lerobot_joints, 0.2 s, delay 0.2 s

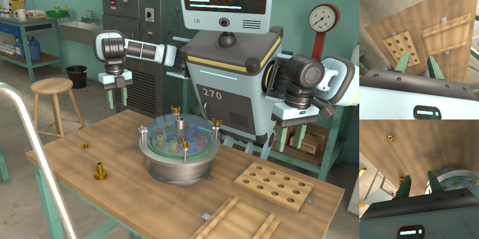R joints 133 46 -90 102 -76 98 -17, 493 -228 1062, 0 1 -100, -96 27 0, 44. L joints 137 71 -88 106 -76 108 -84, 439 400 1093, 1 -1 -100, 85 -52 1, 46. Torso joints 413. Base. Camera 1208 618 1522, -71 -55 -43, -62 79 1
{"right_j1.pos": 132.5, "right_j2.pos": 45.6, "right_j3.pos": -90.5, "right_j4.pos": 102.0, "right_j5.pos": -76.0, "right_j6.pos": 98.4, "right_j7.pos": -16.7, "right_grip.pos": 40, "left_j1.pos": 137.3, "left_j2.pos": 70.5, "left_j3.pos": -88.5, "left_j4.pos": 105.9, "left_j5.pos": -76.3, "left_j6.pos": 107.9, "left_j7.pos": -83.8, "left_grip.pos": 41, "t1.pos": 412.6, "forward.pos": 0.0, "left.pos": 0.0, "turn_left.pos": 0.0}

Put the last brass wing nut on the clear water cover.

{"right_j1.pos": 126.9, "right_j2.pos": 51.4, "right_j3.pos": -92.6, "right_j4.pos": 94.9, "right_j5.pos": -82.7, "right_j6.pos": 95.0, "right_j7.pos": -48.7, "right_grip.pos": 40, "left_j1.pos": 137.5, "left_j2.pos": 70.5, "left_j3.pos": -88.3, "left_j4.pos": 105.8, "left_j5.pos": -76.2, "left_j6.pos": 108.2, "left_j7.pos": -83.8, "left_grip.pos": 41, "t1.pos": 411.1, "forward.pos": 0.0, "left.pos": 0.0, "turn_left.pos": 0.0}
